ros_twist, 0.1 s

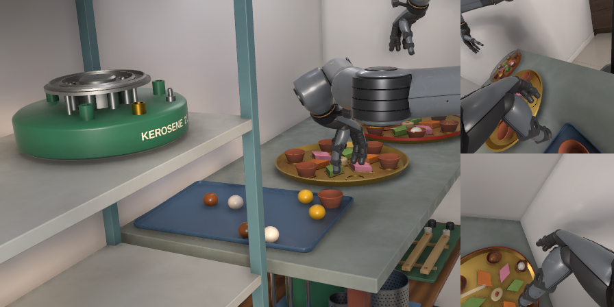R 657 -489 248, -1 1 -100, 77 -64 -2, 96, tips 17 -13 122, 29 106 123, 6 107 125, -18 107 121. L 491 148 82, 1 0 -100, 8 100 0, 67, tips 16 -5 124, 27 -88 125, 6 -89 125, -13 -40 66. Base. Camera -270 1459 568, 62 -73 -29, -77 -63 -7

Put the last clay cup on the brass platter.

right_twist: {linear: {x: 0.000, y: 0.000, z: 0.000}, angular: {x: 0.00, y: 0.00, z: 0.00}}
right_gripper: {position: 0.096}
right_thumb: {thumb_x: 0.000, thumb_y: 0.000, thumb_z: 0.000}
right_index: {index_x: 0.000, index_y: 0.000, index_z: 0.000}
right_middle: {middle_x: 0.000, middle_y: 0.000, middle_z: 0.000}
right_ring: {ring_x: 0.000, ring_y: 0.000, ring_z: 0.000}
left_twist: {linear: {x: -0.009, y: 0.206, z: -0.023}, angular: {x: -0.01, y: 0.04, z: -0.37}}
left_gripper: {position: 0.067}
left_thumb: {thumb_x: 0.000, thumb_y: 0.000, thumb_z: 0.000}
left_index: {index_x: 0.000, index_y: 0.000, index_z: 0.000}
left_middle: {middle_x: 0.000, middle_y: 0.000, middle_z: 0.000}
left_ring: {ring_x: 0.000, ring_y: 0.000, ring_z: 0.000}
cmd_vel: {linear: {x: 0.000, y: 0.000}, angular: {z: 0.00}}
